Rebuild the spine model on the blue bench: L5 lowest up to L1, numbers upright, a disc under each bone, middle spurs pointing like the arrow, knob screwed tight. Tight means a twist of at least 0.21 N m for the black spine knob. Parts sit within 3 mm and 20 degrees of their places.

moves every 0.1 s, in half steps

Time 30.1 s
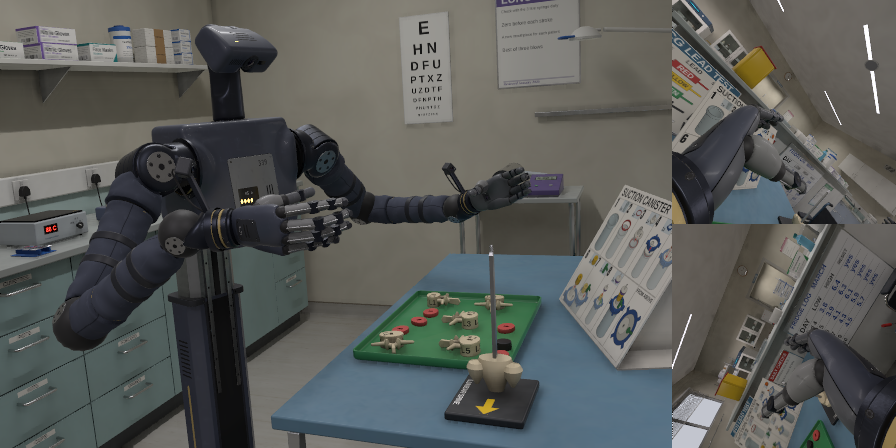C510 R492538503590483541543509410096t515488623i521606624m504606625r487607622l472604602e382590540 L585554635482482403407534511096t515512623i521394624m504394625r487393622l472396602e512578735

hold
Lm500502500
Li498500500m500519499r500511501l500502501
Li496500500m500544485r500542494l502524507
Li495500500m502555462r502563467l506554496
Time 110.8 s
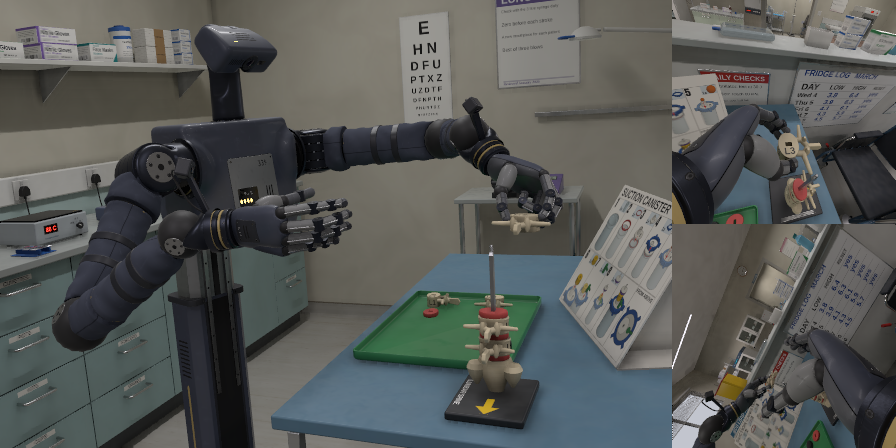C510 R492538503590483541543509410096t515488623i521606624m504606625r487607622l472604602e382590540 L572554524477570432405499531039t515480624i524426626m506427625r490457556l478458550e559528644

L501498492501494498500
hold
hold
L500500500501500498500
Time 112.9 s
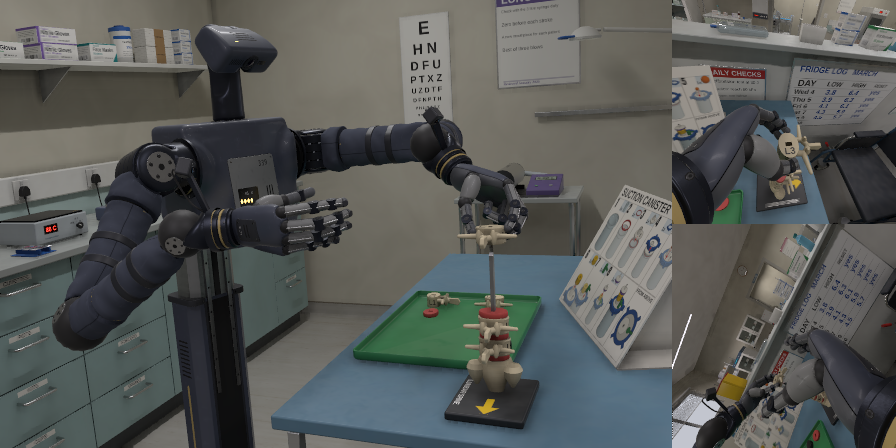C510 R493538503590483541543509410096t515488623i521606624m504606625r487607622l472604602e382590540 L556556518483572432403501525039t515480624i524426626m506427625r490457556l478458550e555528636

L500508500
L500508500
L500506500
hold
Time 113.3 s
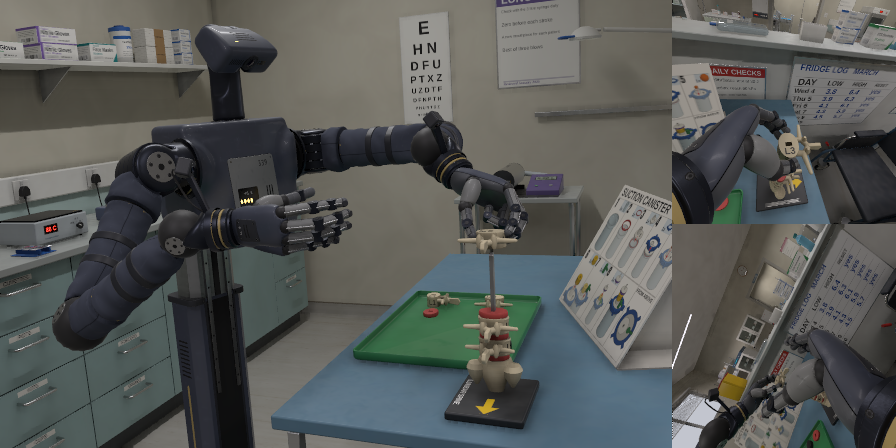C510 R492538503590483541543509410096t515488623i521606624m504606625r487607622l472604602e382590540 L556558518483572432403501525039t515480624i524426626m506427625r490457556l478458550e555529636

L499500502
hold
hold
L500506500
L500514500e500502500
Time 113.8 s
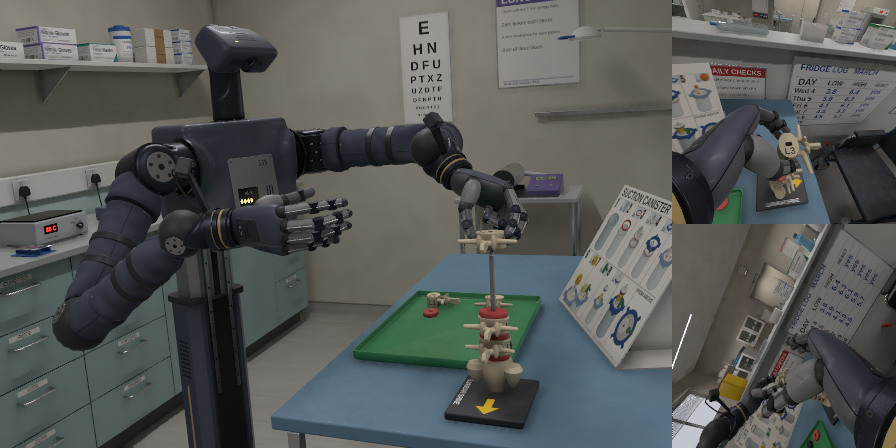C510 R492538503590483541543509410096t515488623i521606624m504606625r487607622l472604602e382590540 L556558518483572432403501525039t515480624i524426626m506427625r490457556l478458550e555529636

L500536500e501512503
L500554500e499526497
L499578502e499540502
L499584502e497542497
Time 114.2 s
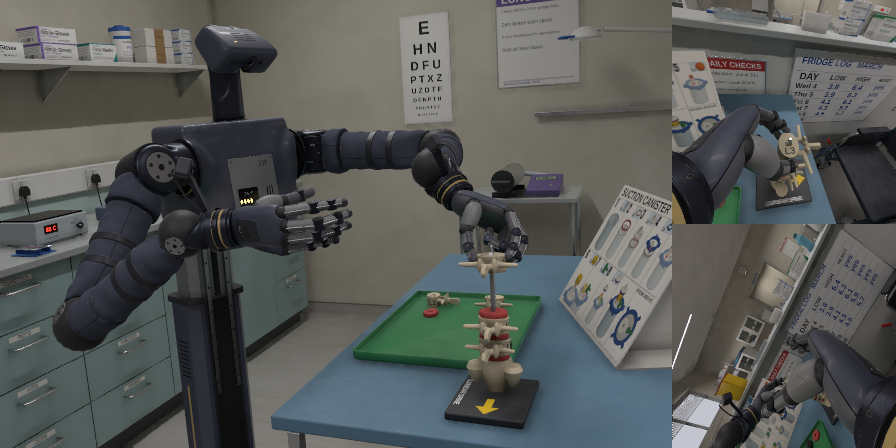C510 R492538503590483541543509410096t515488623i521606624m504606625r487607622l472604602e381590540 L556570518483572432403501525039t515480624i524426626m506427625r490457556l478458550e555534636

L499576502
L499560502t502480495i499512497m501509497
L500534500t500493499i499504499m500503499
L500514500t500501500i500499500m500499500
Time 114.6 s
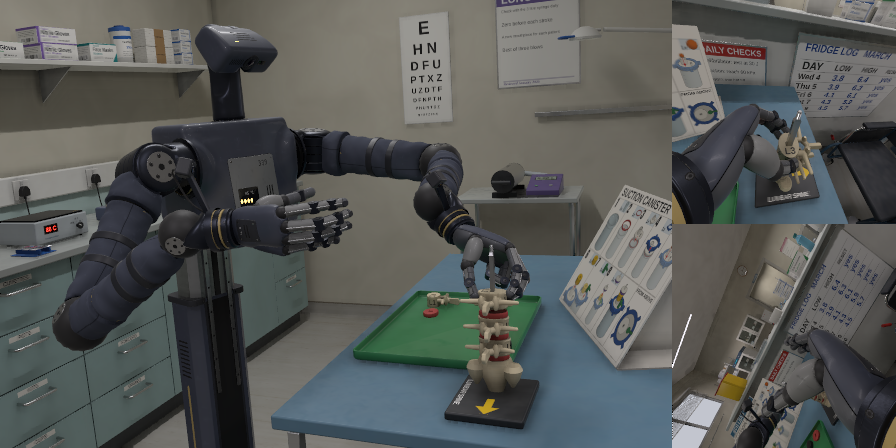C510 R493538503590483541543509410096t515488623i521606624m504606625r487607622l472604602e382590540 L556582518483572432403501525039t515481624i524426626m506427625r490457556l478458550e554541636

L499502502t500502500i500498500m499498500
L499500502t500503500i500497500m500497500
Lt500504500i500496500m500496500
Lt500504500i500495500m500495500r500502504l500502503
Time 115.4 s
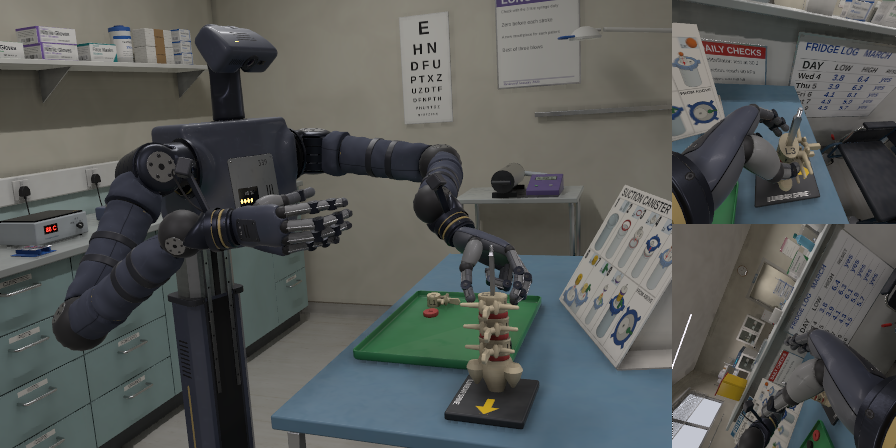C510 R492538503590483541543509410096t515488623i521606624m504606625r487607622l472604602e382590540 L556583518483572432403501525052t515487625i524419626m506420625r490459561l478460555e554542636

L501484503r500500502
L503478517l501500502
L507476534
L514478552r500500502e523482546
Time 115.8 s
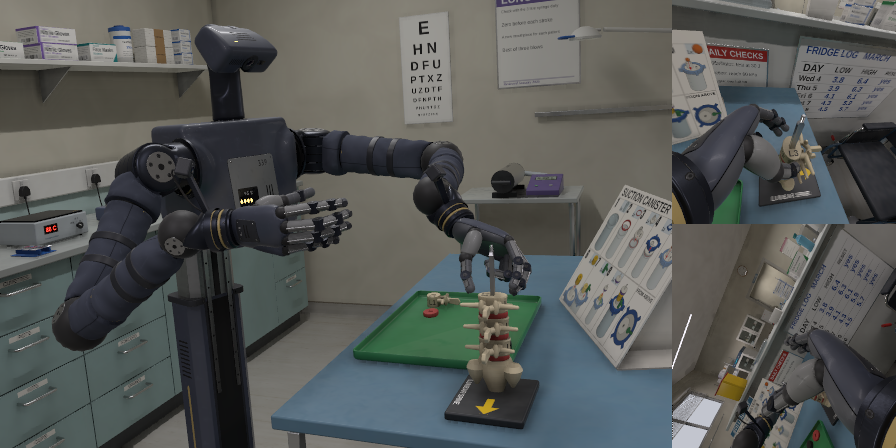C510 R492538503590483541543509410096t515488623i521606624m504606625r487607622l472604602e382590540 L557579521483572432403501525052t515487625i524420626m507420625r490459564l479461557e556540639

L518482563l500500502e526484560
L515488555e520492553
L508494536r500501501e512496536
L503498517e505498518
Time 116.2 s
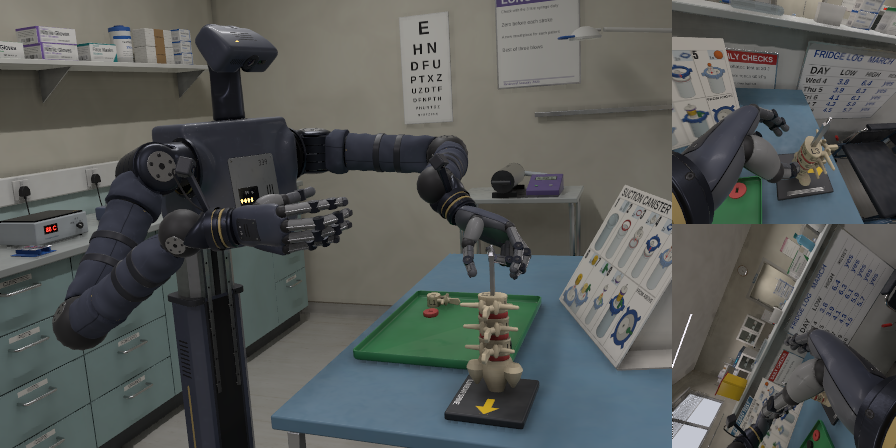C510 R493538503590483541543509410096t515488623i521606624m504606625r487607622l472604602e382590540 L560576532483571432403501525052t515487625i524420626m507420625r490459566l479461559e561537650

Le502496505
hold
hold
hold
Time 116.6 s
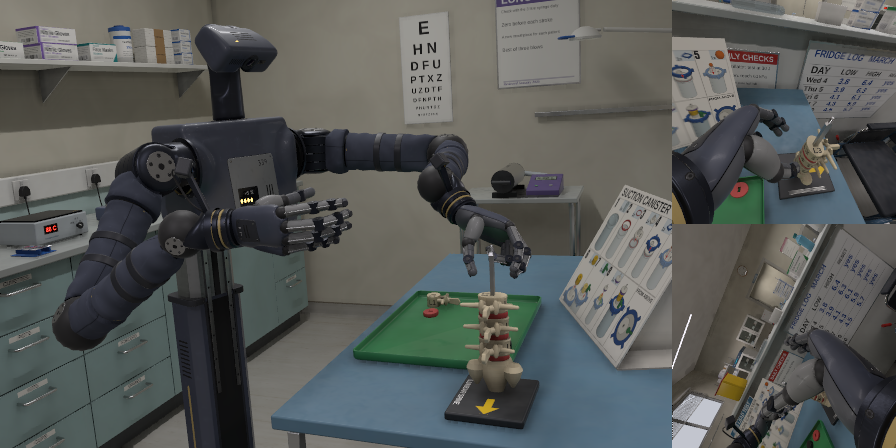C510 R492538503590483541543509410096t515488623i521606624m504606625r487607622l472604602e381590540 L560576533483572432403501525052t515487625i524420626m507420625r490460566l479461559e561537651

Lt500502500i499497500m499503499
Lt500509501i497489501m498517490
Lt500518500i495483500m499532472
Lt500522498i494483499m500531456
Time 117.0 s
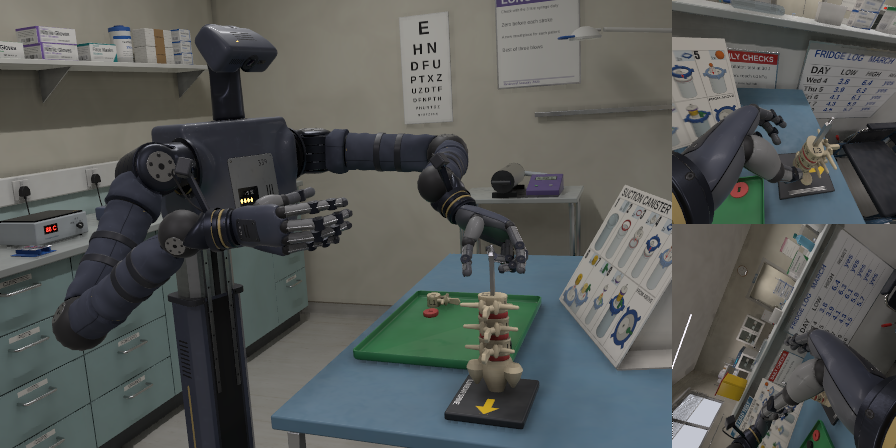C510 R492538503590483541543509410096t515488623i521606624m504606625r487607622l472604602e382590540 L560576533483572432403501525059t515500625i520406626m504446606r490460566l479461559e561537651

Li494486497m502518462
Lt500509498
Lm500500492
Li500498500m500500497
hold
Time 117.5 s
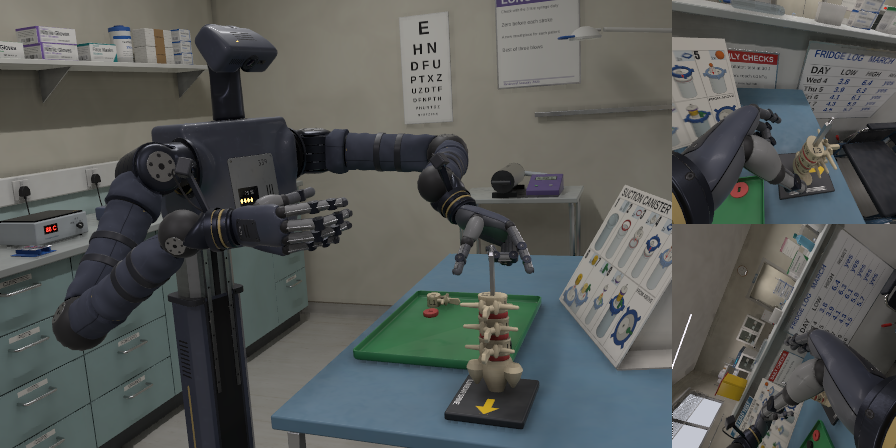C510 R492538503590483541543509410096t515488623i521606624m504606625r487607622l472604602e381590540 L560576533483572432403501525072t515512623i515394623m506456574r490460566l479461559e561537651

hold
hold
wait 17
L500500509500506500500t500494502i500507502
L499498522502514501500t500484501i500516501
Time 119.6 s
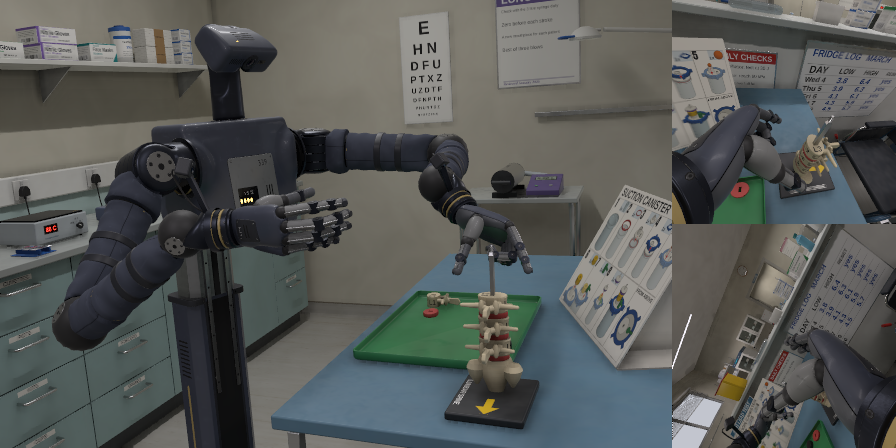C510 R492538503590483541543509410096t515488623i521606624m504606625r487607622l472604602e381590540 L560576534481572433404501528067t515510624i515398625m506457574r490460566l479461559e561537651

L502498540504526500500t500484499i500516498
L499500556505540498500i500512494
L498502572508550497500t500493493i500512483
L497506580509556495500t501490486i501511485
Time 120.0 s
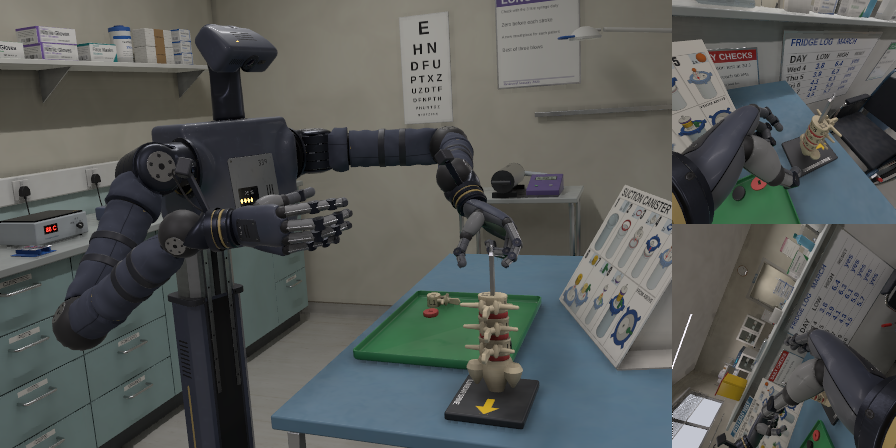C510 R493538503590483541543509410096t515488623i521606624m504606625r487607622l472604602e381590540 L559577547464575445417501556039t515492620i515420614m506457574r490460566l479461559e564533665

L495510579506554496500t501490485i500503492
L491518573506548496500t500496491i500502497
L489528572504546495500t499500499i500500499
L487540578504546495500t500497501i501505498m500500499r500500499
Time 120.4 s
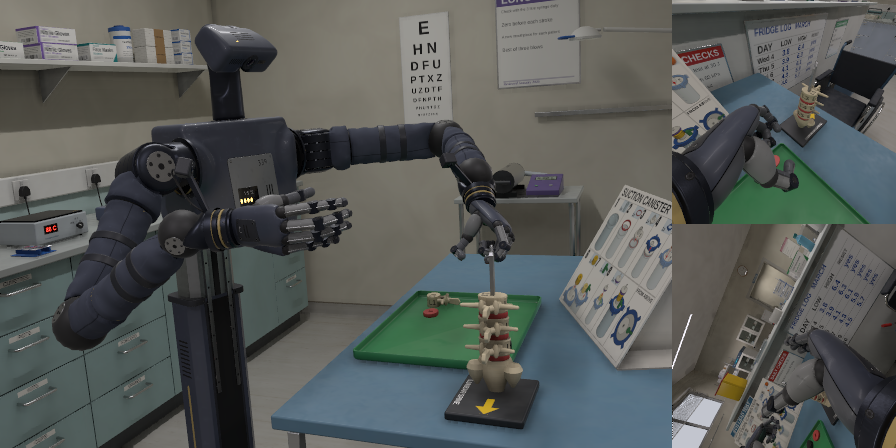C510 R492538503590483541543509410096t515488623i521606624m504606625r487607622l472604602e381590540 L557582564450579463441501581031t516486609i516423608m506457574r490460566l479461559e564530679

L485548583504548495500t500497498i500501499m500499500
L481550586504550495500t501491496i501506498m500500498r500499498l500500499
L480552588503550493500t500501500i500500501m500500501r499500500l501500500
L478552587503550493500t500501499i500498501l500500501
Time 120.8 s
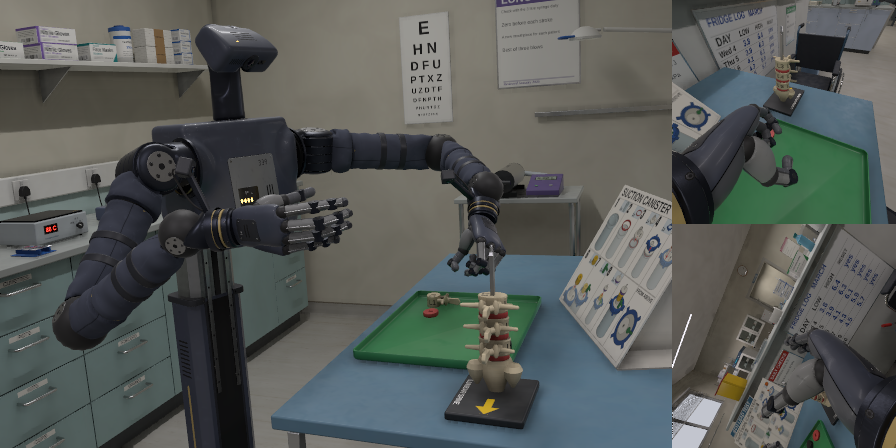C510 R493538503590483541543509410096t515488623i521606624m504606625r487607622l472604602e381590540 L553591581445581482469501595023t516480607i517427606m506456573r490460565l479461559e562539691

L479554585503550493500m500500501r500500501e490522531
L479554585502550495500r500500501e491518525
L478552587501550494500e491516525
L478552587501550494500
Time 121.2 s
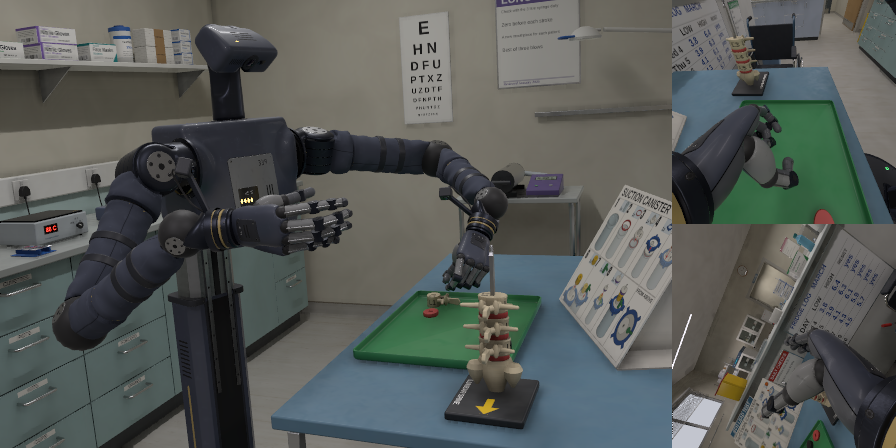C510 R493538503590483541543509410096t515488623i521606624m504606625r487607622l472604602e382590540 L548604602447585505509500600027t516482606i516424608m506456574r490460566l478461560e560543697

L480550583501546494500
L482544575499542493500
L484536561499536493500
L487526543500526496500
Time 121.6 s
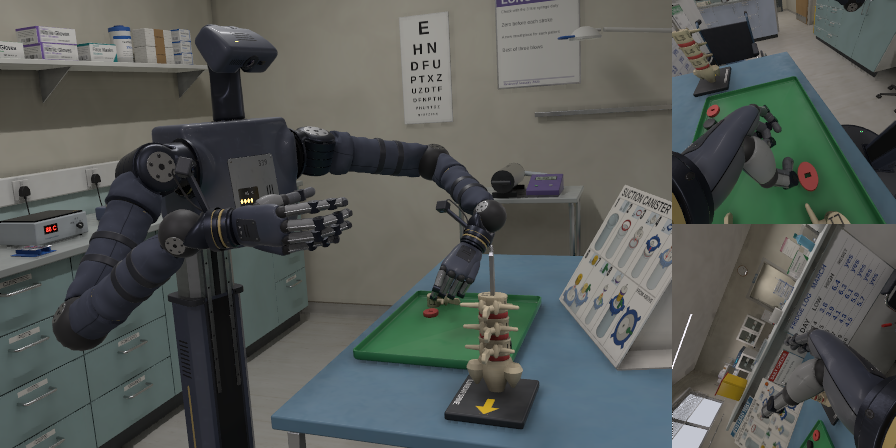C510 R492538503590483541543509410096t515488623i521606624m504606625r487607622l472604602e382590540 L545612616454587517535500594027t516482606i516424608m506456574r490460566l478461560e559546701

L493516525501516498500
hold
hold
L500500500
hold
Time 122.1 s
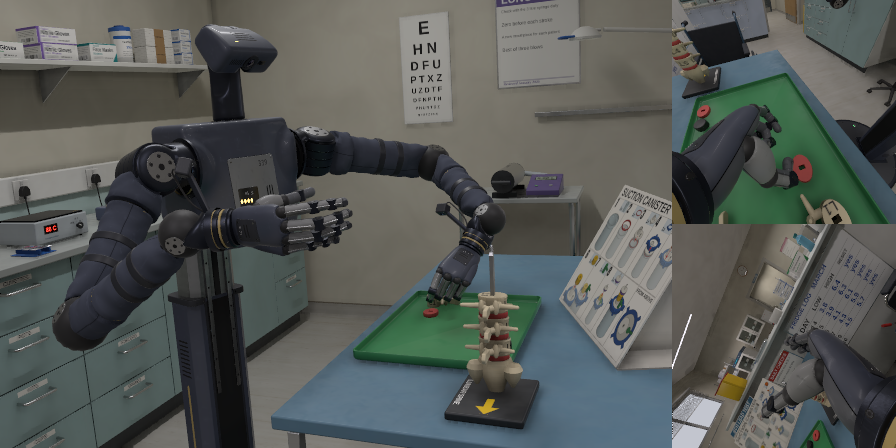C510 R492538503590483541543509410096t515488623i521606624m504606625r487607622l472604602e382590540 L544614620456587520542500591027t516482606i516424608m506456574r490460566l478461560e558546702

L495506502
L486514507
L480526511
L479538512
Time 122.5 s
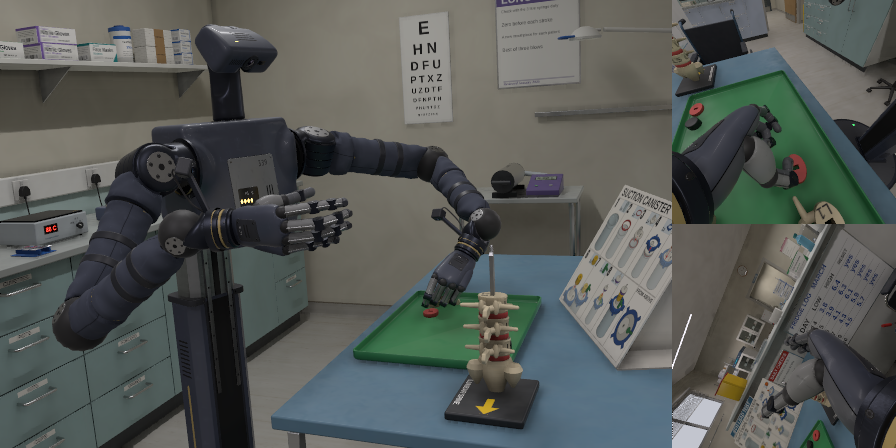C510 R492538503590483541543509410096t515488623i521606624m504606625r487607622l472604602e382590540 L541618621456587521542500591027t516482606i516424608m506456574r490460566l478461560e558547703

L482540510
L492532503
L500522500
L503512499e503498493
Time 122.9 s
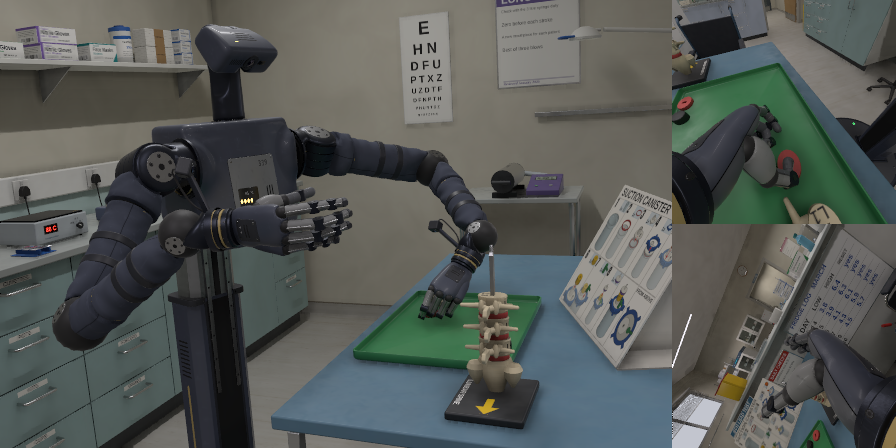C510 R492538503590483541543509410096t515488623i521606624m504606625r487607622l472604602e382590540 L540624622456587521541500591027t517482606i516424608m506456574r490460566l478461560e557550702

L508506497
L515506491
L523504488
L529504489t497501500
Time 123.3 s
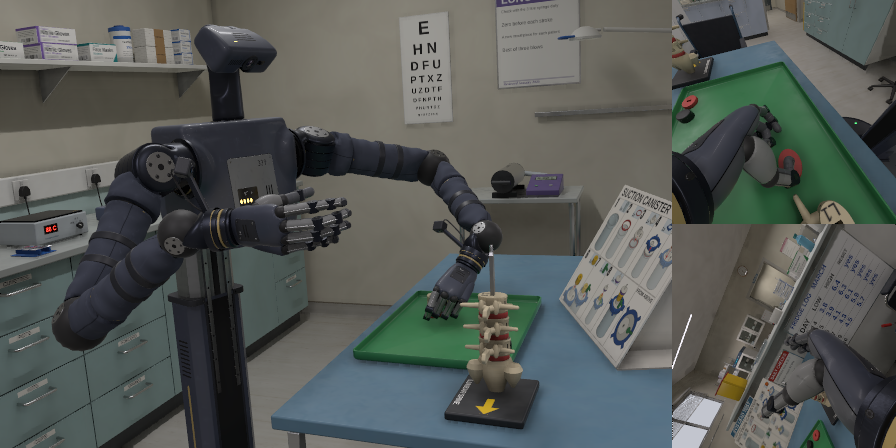C510 R492538503590483541543509410096t515488623i521606624m504606625r487607622l472604602e382590540 L543624620456587521541499591027t518482606i516424608m506456574r490460566l478461560e558549700

L529504489
L529504489t496501500
L524502491
L519500493t496501500
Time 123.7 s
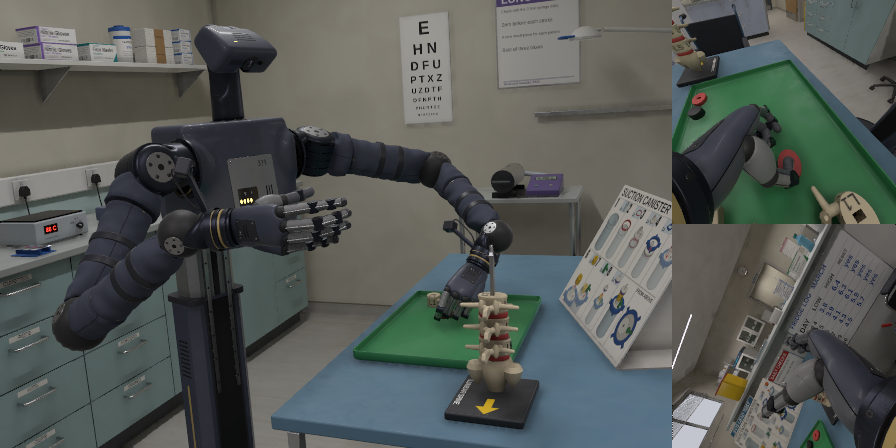C510 R492538503590483541543509410096t515488623i521606624m504606625r487607622l472604602e382590540 L548624618456587521541499591027t517482606i516424608m506456574r490460566l478461560e559550697

L511488494t496502500
L505470498
L503458499t500501500
L500462500t502499500
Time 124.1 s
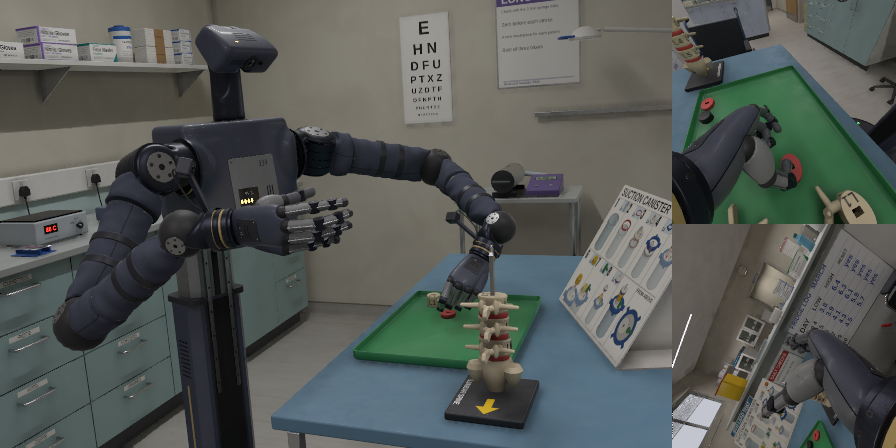C510 R493538503590483541543509410096t515488623i521606624m504606625r487607622l472604602e382590540 L550618618456587520541500591029t514484607i516424608m506456574r490460566l478461560e559549698

L499476502
L500490500
Lt501500500
hold
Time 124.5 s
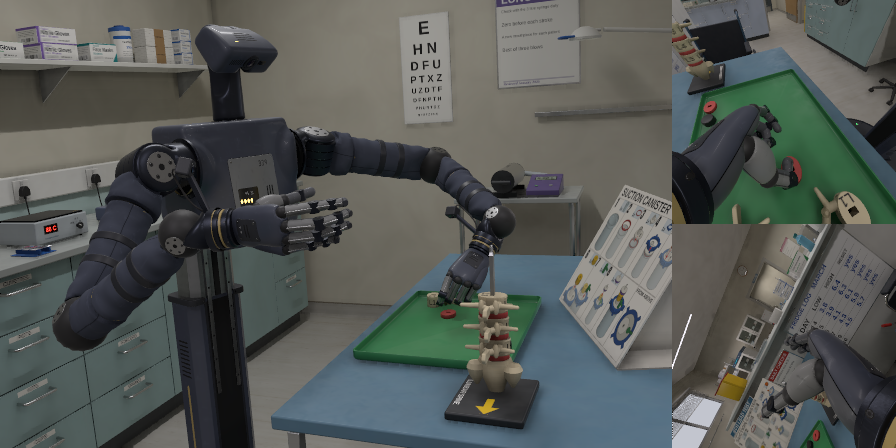C510 R493538503590483541543509410096t515488623i521606624m504606625r487607622l472604602e382590540 L549616618456587520541500591028t516483607i516424608m506456574r490460566l478461560e559547698

hold
L504504511500502500500t499505504i499495504
L508510521500504500500
L513522530500506500500
L512530532500506500500
